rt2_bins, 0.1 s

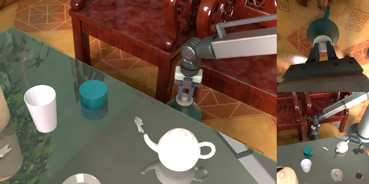R 2 -769 305, 0 0 -100, -42 91 0, 27. Camera 899 -381 1225, -60 -40 -69, -58 81 3

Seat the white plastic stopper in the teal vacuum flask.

0 128 128 128 128 128 128 147
